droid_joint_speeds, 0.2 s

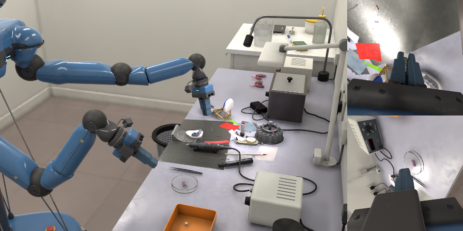R joints -12 40 105 0 -94 90, 714 -81 914, 76 17 -63, -61 -13 -78, 0. L joints 24 76 27 13 -92 35, 756 466 838, 26 -13 -96, -81 51 -29, 8. Torso joints 403. Camera 1117 -1087 1625, -28 85 -45, 95 31 -1

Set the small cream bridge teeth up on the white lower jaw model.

[0.00, 0.00, 0.00, 0.00, 0.00, 0.00, 0.99, -0.04, -0.04, 0.18, 0.03, -0.19, -0.64, 0.94, 0.000]
